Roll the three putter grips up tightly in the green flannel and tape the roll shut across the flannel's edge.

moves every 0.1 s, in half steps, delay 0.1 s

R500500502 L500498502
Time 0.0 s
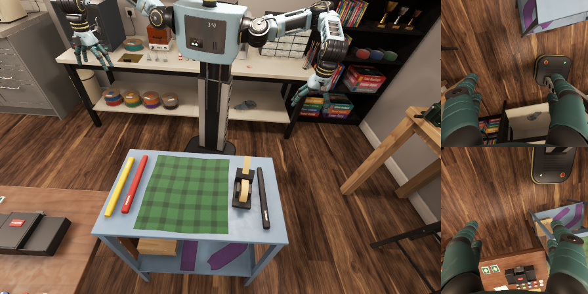C547 R366608467500600500596500473112t519434631i519566631m481566631r481434631e375539542 L600620426500600500404500527112t519566631i519434631m481434631r481566631e611556501

B503500502
B512499508
B525498516
B536498523
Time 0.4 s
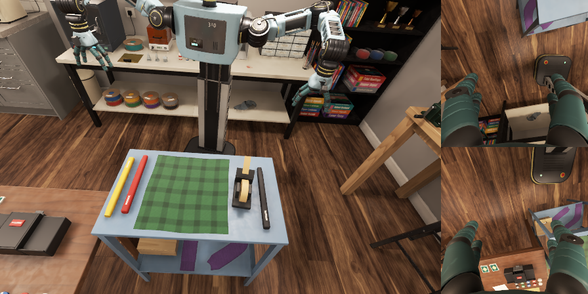C547 R366608463500600499597500475112t519434631i519566631m481566631r481434631e374539538 L601619426500600500403500525112t519566631i519434631m481434631r481566631e611556500

B545498528
B551497532
B555497534
B555497535
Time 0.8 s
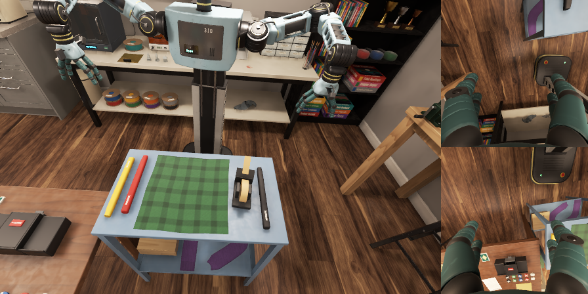C547 R366609431500600500599500484112t519434631i519566631m481566631r481434631e368539511 L603620415500600500401500516112t519566631i519434631m481434631r481566631e607556492

L500500504 B552497533
B546498529
B538498524
R502496508 B528498518
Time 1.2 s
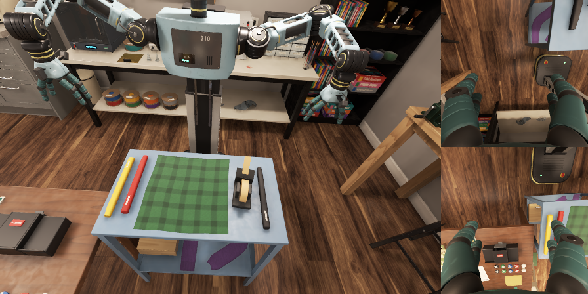C547 R369609398500600500600500493112t519434631i519566631m481566631r481434631e363539477 L607620404500600500400500507112t519566631i519434631m481434631r481566631e603556482

B516499511
hold
hold
hold
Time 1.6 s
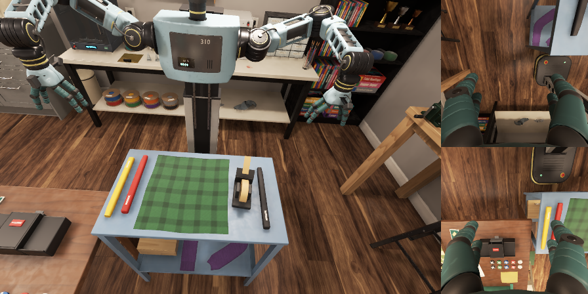C547 R371608390500600500600500496112t519434631i519566631m481566631r481434631e363539465 L609620403500600500400500504112t519566631i519434631m481434631r481566631e602556479

hold
hold
hold
hold
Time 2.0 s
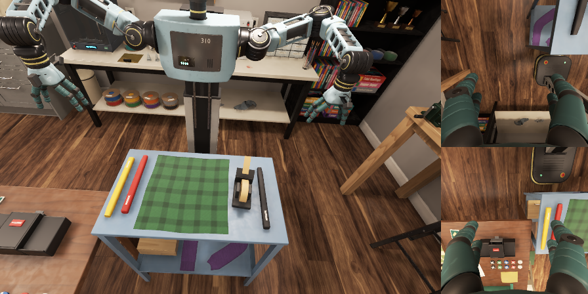C547 R371608390500600500600500496112t519434631i519566631m481566631r481434631e363539465 L609620403500600500400500504112t519566631i519434631m481434631r481566631e602556479

hold
hold
hold
hold
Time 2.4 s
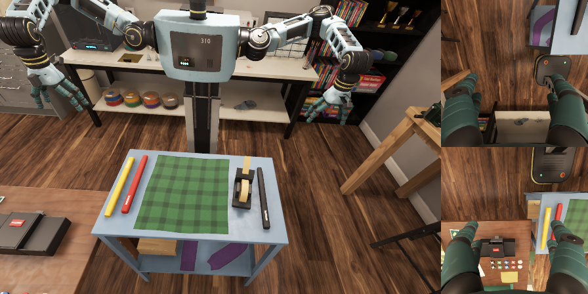C547 R371608390500600500600500496112t519434631i519566631m481566631r481434631e363539465 L609620403500600500400500504112t519566631i519434631m481434631r481566631e602556479

hold
L498502498
L495508490498498504500
L489520473497496510500e515530477
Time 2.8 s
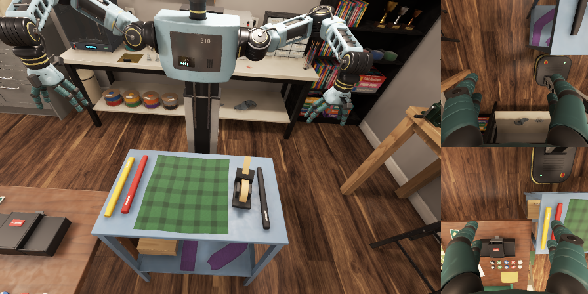C547 R371608390500600500600500496112t519434631i519566631m481566631r481434631e363539465 L608620402500600500400500504112t519566631i519434631m481434631r481566631e602556478

L482534453497494516500e522546457
L470548430497494520500e527562437
L455558410499494522500e524566413
L437562393501496522500e519570393
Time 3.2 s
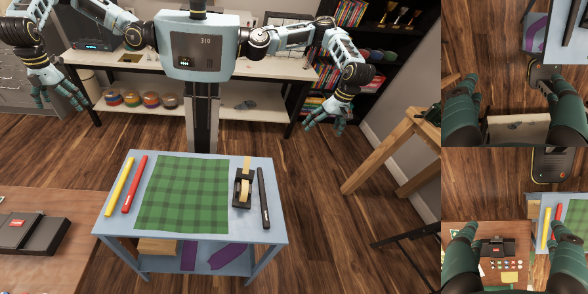C547 R371608390500600500600500496112t519434631i519566631m481566631r481434631e363539465 L604627393490599499401490501112t519566631i519434631m481434631r481566631e606563472

L418562378503496520500e507570372
L401556369505498516500e493566355
L385548364505502510500e474552344
L375532363504504502500e454532339
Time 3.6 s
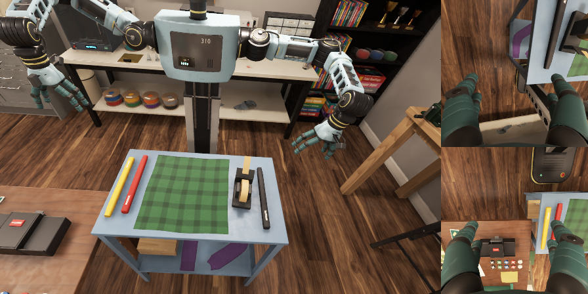C547 R371608390500600500600500496112t519434631i519566631m481566631r481434631e363539465 L590638371477597502403477498112t519566631i519434631m481434631r481566631e607576450

L371514367502506492500e436508343
L374496375501506484500e421492354
L382482388497504478500e413476367
L395470403495504476500e411470391
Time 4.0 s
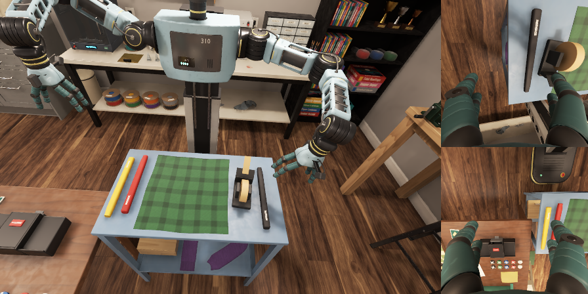C547 R371608390500600500600500496112t519434631i519566631m481566631r481434631e363539465 L568640348482598506402482501112t519566631i519434631m481434631r481566631e597579422

L410464419491502476500e414464414
L427462436491502478500e423464434
L446466453491502482500e438470453
L467474470493500488500e459480472
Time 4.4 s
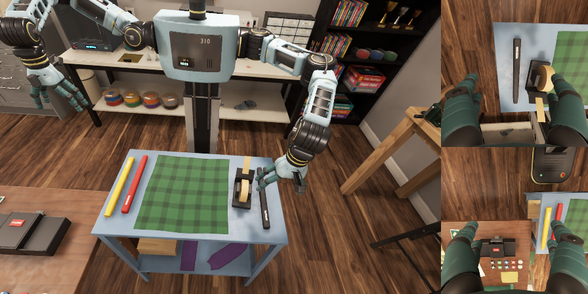C547 R371609390500600500600500496112t519434631i519566631m481566631r481434631e363539465 L552635333496600503400496503112t519566631i519434631m481434631r481566631e582573405

L485486485494500494500
hold
hold
hold
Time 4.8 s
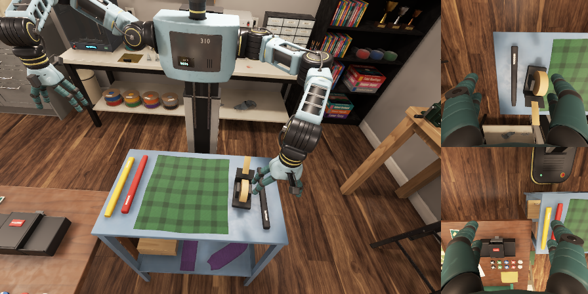C547 R371608390500600500600500496112t519434631i519566631m481566631r481434631e363539465 L549632330500600500400500503112t519566631i519434631m481434631r481566631e577571401

hold
L500498502
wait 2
R498502504498496498500
R494508506496488494500
R488518507495478490500e481536513
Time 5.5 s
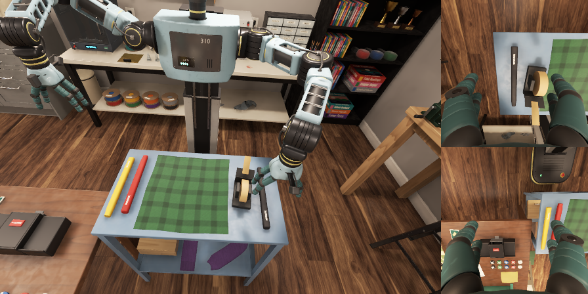C547 R371609390500600500600500496112t519434631i519566631m481566631r481434631e363539466 L549632330500600500400500503112t519566631i519434631m481434631r481566631e577571401

R486530507493466484500e471558517
R492546504489450477500e465578514
R504560496485434475500e462598506
R525574485479416473500e464612492
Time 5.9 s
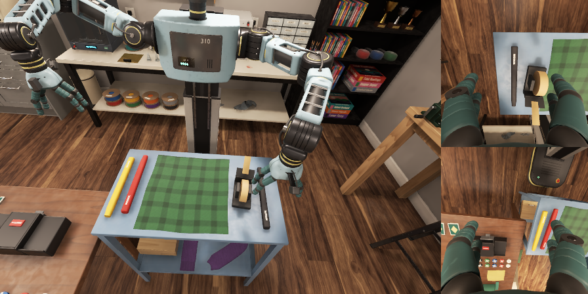C547 R369613391510599496598490516112t519434631i519566631m481566631r481434631e358548469 L549632330500600500400500503112t519566631i519434631m481434631r481566631e577571401

R554580471475400473500e469622470
R586582454469382474500e477622445
R615574440463368480500e490618417 L502500502
R638562431457356486500e505602394
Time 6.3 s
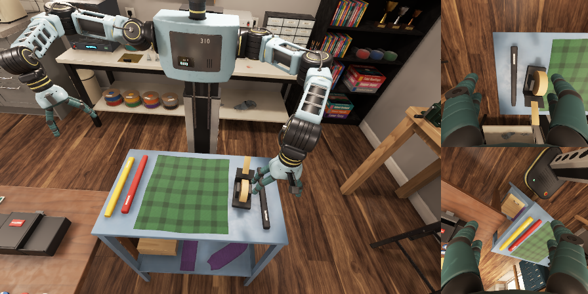C547 R377627386530595495570481569112t519434631i519566631m481566631r481434631e353568465 L549632330500600500400500503112t519566631i519434631m481434631r481566631e577571401

R652544430454348494500e522574373
R654526432452342504500e535536364
R643510437451342512500e547502360
R625498446455348520500e555478371
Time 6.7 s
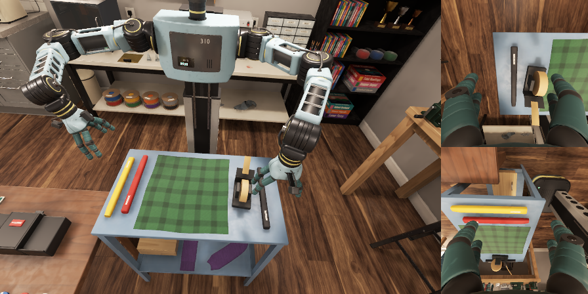C547 R402637373538593503486503599112t519434631i519566631m481566631r481434631e356583444 L549632330500600500400500503112t519566631i519434631m481434631r481566631e577571402

R601488453461360526500e558460387
R574482460466376530500e559450403
R550480465472394533500e556444423 Le496502498
R529480471480414531500e549448442
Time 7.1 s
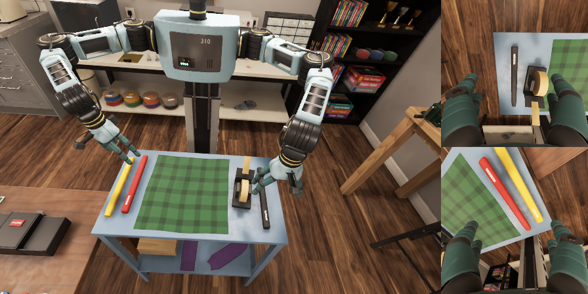C547 R421636364519598506414514548112t519434631i519566631m481566631r481434631e366578423 L549632330500600500400500503112t519566631i519434631m481434631r481566631e577571402

R517482479487438525500e540458458
R507486486491462516500e525470477
R502492494496482508500e513488489
Re506496494
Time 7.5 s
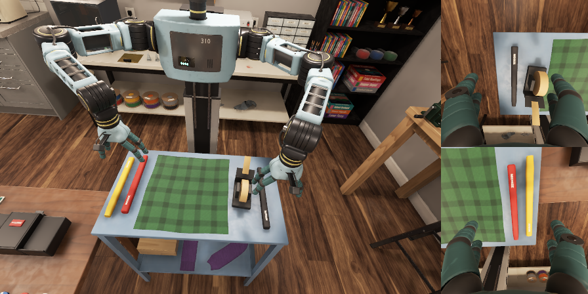C547 R425633359501600501400501506112t519434631i519566631m481566631r481434631e373570415 L549633330500600500400500503112t519566631i519434631m481434631r481566631e577571402

hold
hold
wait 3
R500498506
hold
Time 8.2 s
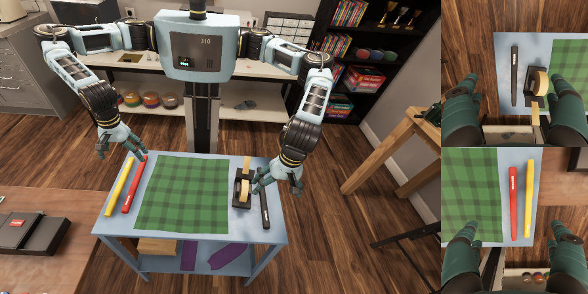C547 R425633359500600500400500503112t519434631i519566631m481566631r481434631e373569415 L549632330500600500400500503112t519566631i519434631m481434631r481566631e577571402

hold
hold
R500526502500498500500t500504500i500496500m500496500r500504500 L500526504t500495500i500505500m500505500r500495500
R502556502t500512500i500488500m500488500r500512500 L500554504t500488500i500512500m500512500r500488500
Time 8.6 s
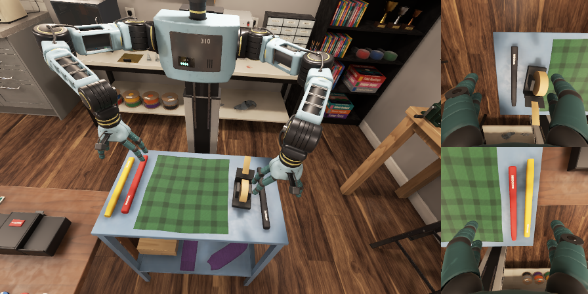C547 R425633359500600500400500504112t519434631i519566631m481566631r481434631e373569415 L549632330500600500400500503112t519566631i519434631m481434631r481566631e577571402

R500582502t500512500 L500580504t500488500i500512500m500512500r500488500
R500592502t500511500i500489500m500489500r500511500 L500592502t500489500i500511500m500511500r500489500
R500598502t500511500i500490500m500490500r500511500 L500598504t500489500i500511500m500511500r500489500
R500598502t500511500i500489500m500489500r500511500 L500596504t500489500i500511500m500511500r500489500
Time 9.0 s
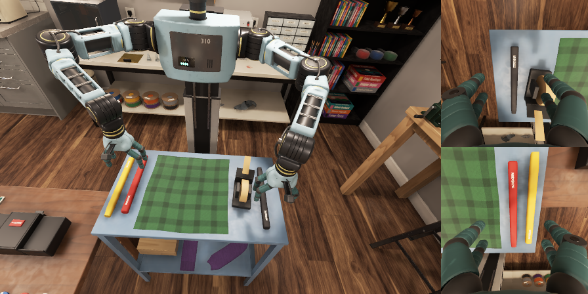C547 R425645359500600501400500503092t519447631i519554631m481554631r481446631e374574414 L549645330500600500400500503091t519553631i519446631m481446631r481554631e577576401

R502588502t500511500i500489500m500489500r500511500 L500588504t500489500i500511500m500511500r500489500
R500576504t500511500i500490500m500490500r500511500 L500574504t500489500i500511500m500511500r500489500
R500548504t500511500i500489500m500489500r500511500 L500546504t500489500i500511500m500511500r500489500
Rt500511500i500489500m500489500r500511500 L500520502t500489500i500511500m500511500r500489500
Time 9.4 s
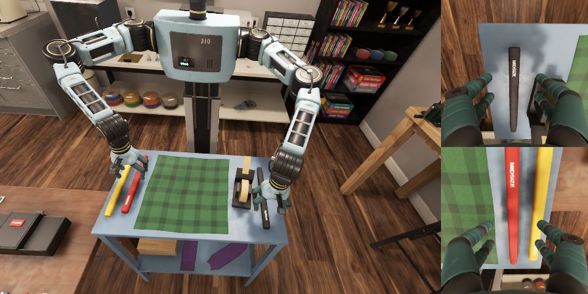C547 R425662359500600501400500503067t519460631i519542632m481542632r481458632e376580412 L549661330500600500400500503066t519540631i519458631m481458631r481542631e574583400

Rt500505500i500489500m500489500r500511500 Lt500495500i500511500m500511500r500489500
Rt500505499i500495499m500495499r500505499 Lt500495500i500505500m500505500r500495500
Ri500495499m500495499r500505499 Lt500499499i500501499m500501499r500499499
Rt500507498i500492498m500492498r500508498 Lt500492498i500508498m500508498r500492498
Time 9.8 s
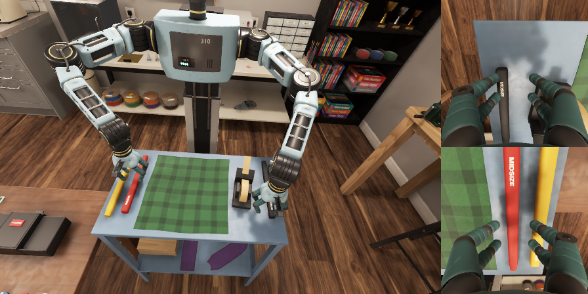C547 R425665359500600500400500503046t519469631i519531632m481531632r481469632e376582412 L549664330500600500400500503045t519531631i519469632m481469632r481531632e573585400

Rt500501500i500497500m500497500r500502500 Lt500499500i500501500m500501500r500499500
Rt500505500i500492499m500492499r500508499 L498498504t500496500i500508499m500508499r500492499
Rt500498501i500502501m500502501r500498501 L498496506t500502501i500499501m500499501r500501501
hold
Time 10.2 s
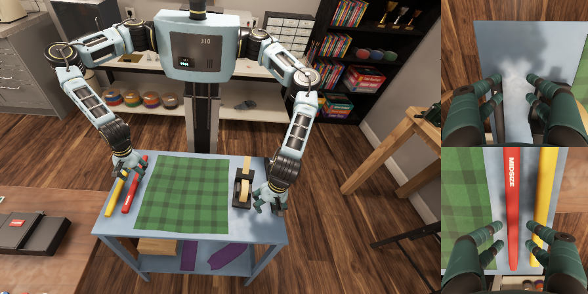C547 R425664359500600500400500503036t519474630i519526630m481526630r481474630e376582412 L549664330500600500400500503038t519527631i519473631m481473631r481527631e573585400

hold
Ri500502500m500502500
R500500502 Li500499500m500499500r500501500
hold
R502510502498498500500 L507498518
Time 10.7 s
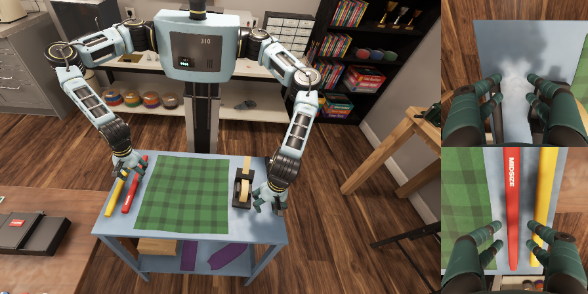C547 R425664359500600500400500503040t519472631i519528631m481528631r481472631e376582412 L549664331500600500400500503039t519528631i519472631m481472631r481528631e574584400

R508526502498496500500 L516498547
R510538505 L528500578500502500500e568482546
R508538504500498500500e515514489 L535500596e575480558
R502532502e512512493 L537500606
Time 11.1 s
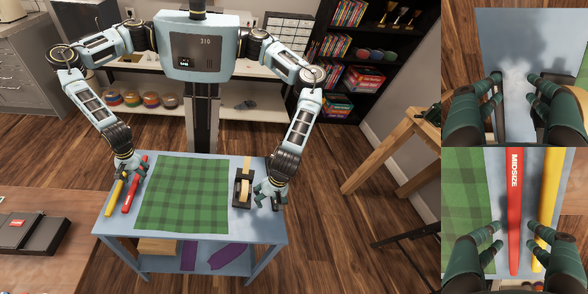C547 R426668359500600500400500501040t519472631i519528631m481528631r481472631e377583411 L551663337500600499400500503040t519528631i519472631m481472631r481528631e580583404

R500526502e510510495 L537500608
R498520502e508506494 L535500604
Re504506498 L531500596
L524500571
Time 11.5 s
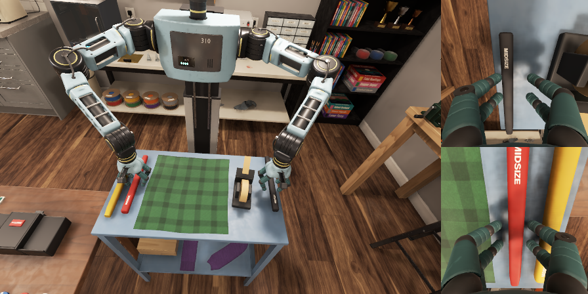C547 R426673359500600500400500501040t519473631i519528631m481528631r481473631e379585410 L558664355500600499400500504040t519528631i519472631m481472631r481528631e594579417

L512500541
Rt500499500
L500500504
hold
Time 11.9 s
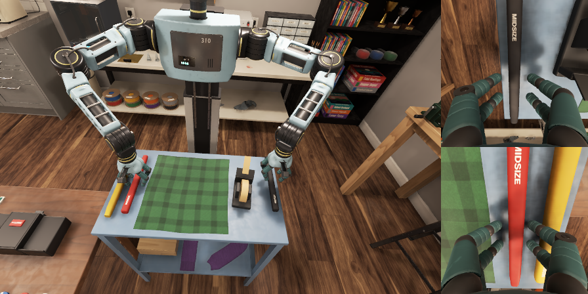C547 R426673359500600500400500501040t519473631i519528631m481528631r481473631e379585410 L561664364500600499400500504040t519528631i519472631m481472631r481528631e599579424

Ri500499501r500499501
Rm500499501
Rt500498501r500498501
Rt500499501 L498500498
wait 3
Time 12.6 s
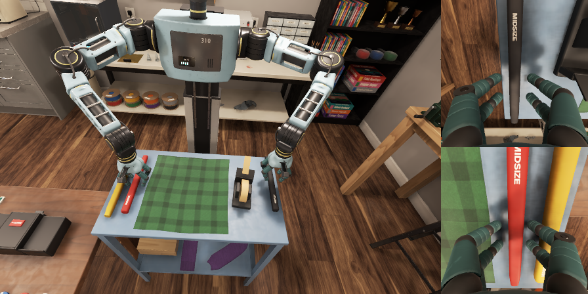C547 R426673359500600500400500501040t519472631i519528631m481528631r481472631e379585410 L561664364500600500400500504040t519528631i519472631m481472631r481528631e598579424

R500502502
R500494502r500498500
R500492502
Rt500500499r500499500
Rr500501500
